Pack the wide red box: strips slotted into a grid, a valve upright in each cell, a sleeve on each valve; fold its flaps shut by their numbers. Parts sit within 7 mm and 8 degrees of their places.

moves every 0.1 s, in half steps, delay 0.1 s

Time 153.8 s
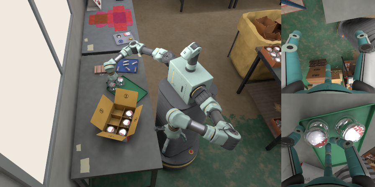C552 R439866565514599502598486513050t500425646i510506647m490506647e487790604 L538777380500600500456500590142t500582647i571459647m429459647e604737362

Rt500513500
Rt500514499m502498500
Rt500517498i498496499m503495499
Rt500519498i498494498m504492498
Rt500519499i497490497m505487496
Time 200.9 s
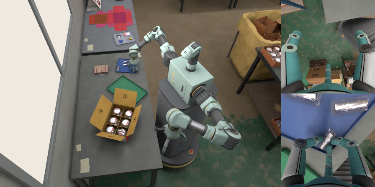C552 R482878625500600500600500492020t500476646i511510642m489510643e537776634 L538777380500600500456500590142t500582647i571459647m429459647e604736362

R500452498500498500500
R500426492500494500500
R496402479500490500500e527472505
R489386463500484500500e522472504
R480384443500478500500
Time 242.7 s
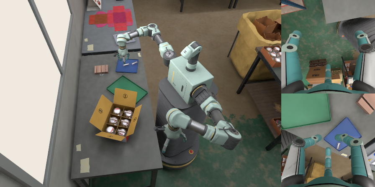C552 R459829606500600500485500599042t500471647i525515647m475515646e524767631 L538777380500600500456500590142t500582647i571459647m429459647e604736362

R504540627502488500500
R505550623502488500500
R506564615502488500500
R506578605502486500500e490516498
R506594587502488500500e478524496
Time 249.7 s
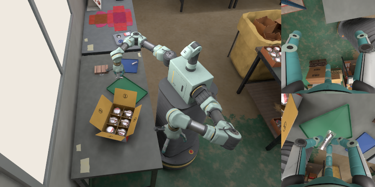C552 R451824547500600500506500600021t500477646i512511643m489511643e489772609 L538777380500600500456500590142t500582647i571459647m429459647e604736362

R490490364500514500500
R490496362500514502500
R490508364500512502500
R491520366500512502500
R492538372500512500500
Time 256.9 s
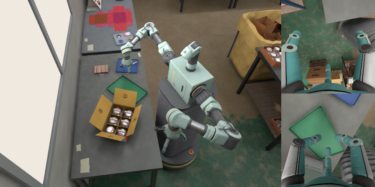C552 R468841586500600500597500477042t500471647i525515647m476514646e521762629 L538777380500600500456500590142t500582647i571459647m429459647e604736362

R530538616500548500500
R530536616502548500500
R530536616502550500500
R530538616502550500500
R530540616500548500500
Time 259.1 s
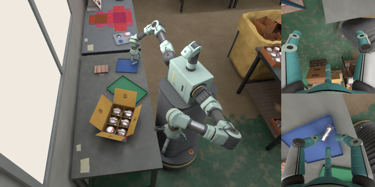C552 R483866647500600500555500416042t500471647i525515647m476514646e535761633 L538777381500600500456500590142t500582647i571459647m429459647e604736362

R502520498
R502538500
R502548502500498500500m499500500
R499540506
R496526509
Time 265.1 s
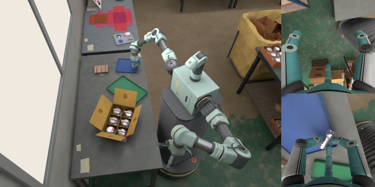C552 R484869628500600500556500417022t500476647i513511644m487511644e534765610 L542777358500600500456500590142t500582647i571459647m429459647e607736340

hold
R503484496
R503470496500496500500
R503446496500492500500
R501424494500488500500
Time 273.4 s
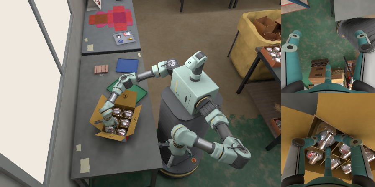C552 R436862449500600500526500597041t500471646i524514646m475514647e470797511 L542777358500600500456500590142t500582647i571459647m429459647e608736340

R502460502
R502454502
R504460503
R503470505
hold
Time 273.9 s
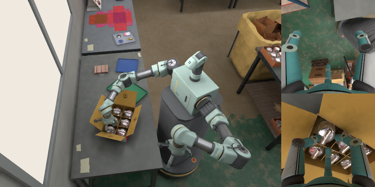C552 R436855449500600500526500597041t500471646i525514647m475514647e468792512 L542777358500600500456500590142t500582647i571459647m429459647e608736340

hold
hold
hold
R503488507500498500500t500492500i508504500m492504500
R508478514500494500500t500490500i510505500m490505500
R514466531500486500500
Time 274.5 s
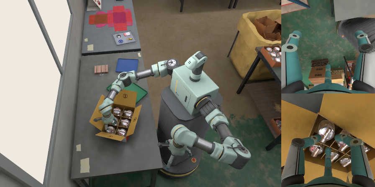C552 R436853449500600500525500597045t500469646i526515647m474515647e468791512 L542777358500600500456500590142t500582647i571459647m429459647e608736340

R523458549500478500500t500496500
R531450569500468500500i501501500m499501500
R539448583500460500500
R543448592500456500500
R545452594500452500500
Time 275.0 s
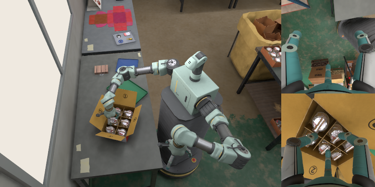C552 R440844459500600500508500600062t500461646i534519647m466519647e466786525 L542777358500600500456500590142t500582647i571459647m429459647e608736340

R544452596500452498500
R544454596500452498500
R546456597500452498500
R546456597500452500500
R546458597500452500500
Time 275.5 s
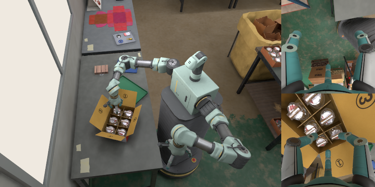C552 R449835479499600500473500596062t500461646i534519647m466519647e469778547 L542777358500600500456500590142t500582647i571459647m429459647e608736340

R548460599502452498500
R548462599502452498500
R548466599500454498500
R546478599500458498500
R545494594500464498500
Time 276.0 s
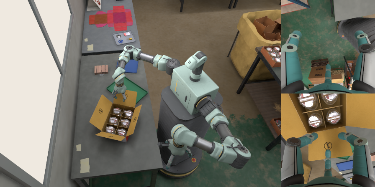C552 R459827500499600500442500581062t500461646i534519647m466519647e477771568 L542777358500600500456500590142t500582647i571459647m429459647e608736340

R533522570500476500500
R521544539
R509550514
R504542503
hold
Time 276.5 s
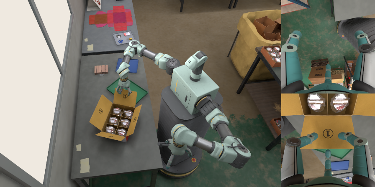C552 R465831513500600500429500570062t500461646i534519647m466519647e486772580 L542777358500600500456500590142t500582647i571459647m429459647e608736340

R502510500
hold
hold
hold
hold
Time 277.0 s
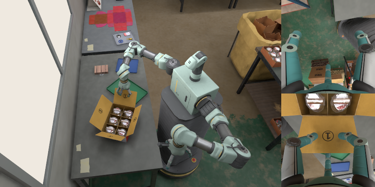C552 R465835513500600500429500570062t500461646i534519647m466519647e486773580 L542777358500600500456500590142t500582647i571459647m429459647e608736340

hold
hold
R500496498
hold
hold
R502498498
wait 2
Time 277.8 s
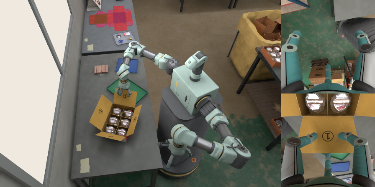C552 R465835513500600500429500570062t500461646i534519647m466519647e486773580 L542777358500600500456500590142t500582647i571459647m429459647e608736340

hold
R500500492
R498502481
R491492464
R488478447
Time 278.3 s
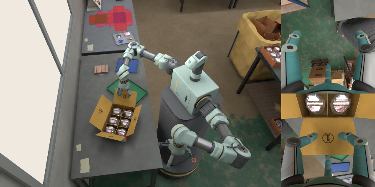C552 R464835511500600500429500570062t500461646i534519647m466519647e485774579 L542777358500600500456500590142t500582647i571459647m429459647e608736340

R483464429
R481462419
R478470412
R477480408
R477496408
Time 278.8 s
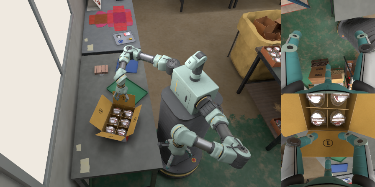C552 R460829495500600500429500570063t500461646i534519647m466520647e476772566 L542777358500600500456500590142t500582647i571459647m429459647e608736340

R477510408500500500500e461516407
R478526412e467524408
R480540417e473534409
R480554423
R483564431
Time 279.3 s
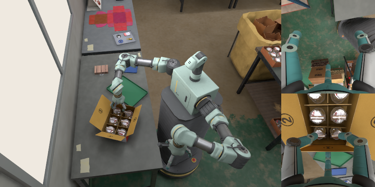C552 R455834476500600501429500570063t500461646i534519647m466520647e469775547 L542777358500600500456500590142t500582647i571459647m429459647e608736340

R486574446
R490576457
R493570472
R497560483
R499548494
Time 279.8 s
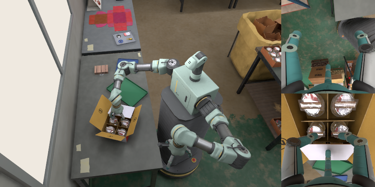C552 R452849465500600500429500570063t500461646i534519647m466520647e467784534 L542777358500600500456500590142t500582647i571459647m429459647e608736340

R500534498
R502520500
hold
hold
hold
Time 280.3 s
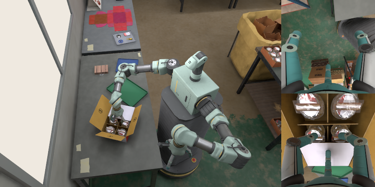C552 R452854464500600501429500570063t500461646i534519647m466520646e467788533 L542777358500600500456500590142t500582647i571459647m429459647e608736340

hold
R502496502t500491500i508505500m492504501
R502484502t500483500i515509500m483509500
R501464504t500481500i517510500m476513500
R500438502m482510499
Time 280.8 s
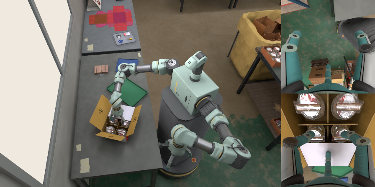C552 R452854464500600501429500570087t500448647i544525647m455526647e467788532 L542777358500600500456500590142t500582647i571459647m429459647e608736340

R500412498m495503500
R500392490m502499500
R495382475m504498500
R490382455
R482402427e492444415
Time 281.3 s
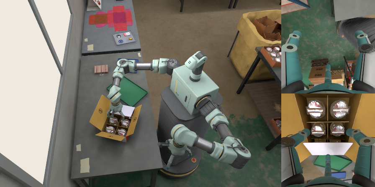C552 R451834462500600500429500570105t500440647i552530647m447531646e466777532 L542777358500600500456500590142t500582647i571459647m429459647e608736340

R476428404
R471460386
R469482378
R467498375
R467506375
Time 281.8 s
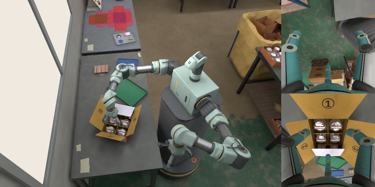C552 R446823440501600500429500570105t500440647i552530647m447530646e466768510 L542777358500600500456500590142t500582647i571459647m429459647e608736340

R468514384
R473524397
R483540431
R492552466
R497552495
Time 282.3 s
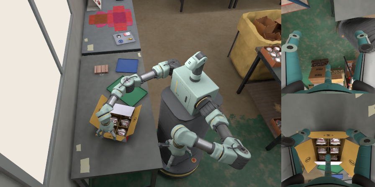C552 R440828417501600501429500570105t500440647i552530647m447530646e475768480 L542777357500600500456500590142t500582647i571459647m429459647e608736340

R499540504
R501522506
R503508505
hold
hold
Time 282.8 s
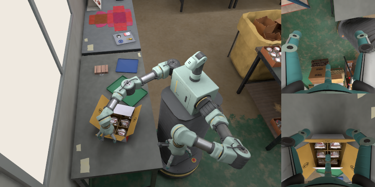C552 R439835417500600500429500570105t500440647i552530647m447530646e476773478 L542777358500600500456500590142t500582647i571459647m429459647e608736340

hold
hold
hold
hold
R504498509
hold
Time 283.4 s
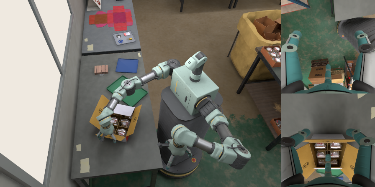C552 R440835417500600500429500570105t500440647i552530647m447530646e476773478 L542777358500600500456500590142t500582647i571459647m429459647e608736340

hold
R503496507
hold
hold
hold
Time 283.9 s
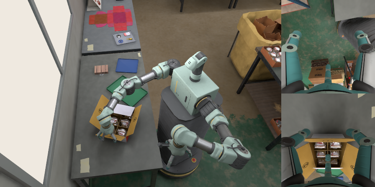C552 R440835417500600500429500570105t500440647i552530647m447530646e475773479 L542777358500600500456500590142t500582647i571459647m429459647e608736340

R506504511
R508508520
R511496537
R516476554
R521460571e467486585
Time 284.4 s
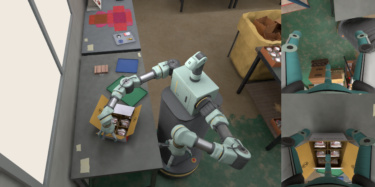C552 R441835421500600500429500570105t500440647i552530647m447530646e474774483 L542777358500600500456500590142t500582647i571459647m429459647e608736340

R524458584e469488598
R527466593e472492601
R528478597e477498597
R528494597
R528510597
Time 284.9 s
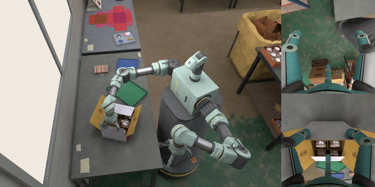C552 R445829438499600500429500570105t500440647i552530647m447530646e467771504 L542777358500600500456500590142t500582647i571459647m429459647e608736340

R526526595
R525540590
R522554584
R520564573
R519574561
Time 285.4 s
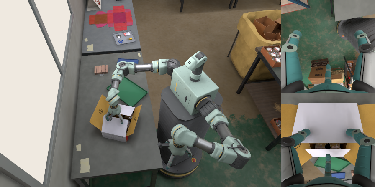C552 R450836457500600500429500570105t500439647i552530647m447530646e465776525 L542777358500600500456500590142t500582647i571459647m429459647e608736340

R515578548
R510572534
R506560522
R504546513
R503534507
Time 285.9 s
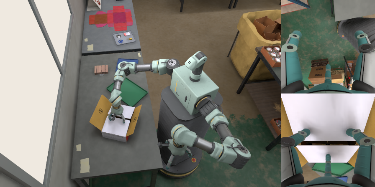C552 R452852465500600500429500570105t500439647i553530647m447530646e467785534 L542777358500600500456500590142t500582647i571459647m429459647e608736340

R503520505
hold
hold
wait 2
R502494502m500499501
R502482502i499499500
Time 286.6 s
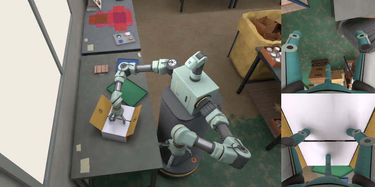C552 R452854465499600500429499570105t500439647i553531646m448531646e467787534 L542777358500600500456500590142t500582647i571459647m429459647e608736340

R502462502500498500500e498486500
R506440501500494502500i499500500
R516424499501482504500
R532418494501470504500
R553424490503460507500
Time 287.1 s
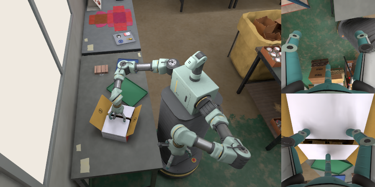C552 R454845465498600500425498566105t500439647i552530647m448530647e467783535 L542777358500600500456500590142t500582647i571459647m429459647e608736340

R568434485505456507500
R583448483505454507500
R587462482505454507500
R591476481505458507500
R587492482505462505500
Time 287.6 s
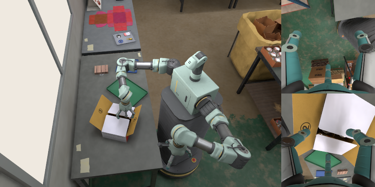C552 R469833462492600502408492539105t500439647i552530647m448530647e466773532 L542777358500600500456500590142t500582647i571459647m429459647e608736340

R563520488504476503500
R536542495
R515550499
R504540503e503538496
R502522502e502526498
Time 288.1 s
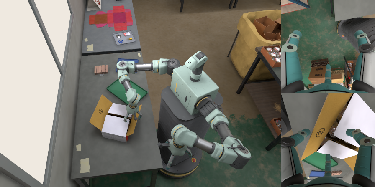C552 R479839459490599503404490525105t500439647i552530647m448530647e465775525 L542777358500600500456500590142t500582647i571459647m429459647e608736340

hold
hold
hold
hold
hold
R499498504
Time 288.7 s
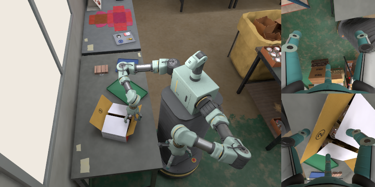C552 R479841459490599503404490526105t500439647i552530647m448530647e465778525 L542777358500600500456500590142t500582647i571459647m429459647e608735339

R499500504
R493506505500500498500
R486512508499500496500
R471510511496500487500
R461502513494500480500
R452496515491500474500
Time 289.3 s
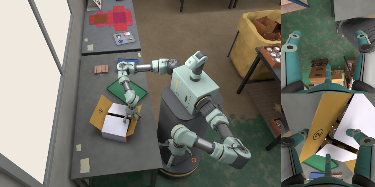C552 R477843460493600502404493526105t500439647i552530647m448530647e466779527 L542777358500600500456500590142t500582647i571459647m429459647e608735339

R452496517492500470500
R463510513492500470500
R480526508492500470500
R497540504492500470500
R502544502492500470500
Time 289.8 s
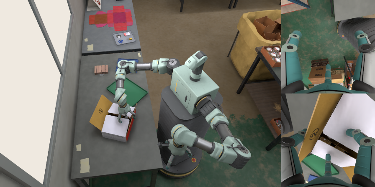C552 R468845462514599497404514525105t500439647i552530647m448530647e467782534 L542777358500600500456500590142t500582647i571459647m429459647e608735339

R491536504491500472500
R473524511492500476500
R450512517
R433506522500500502500m500501500
R431504521505500517500
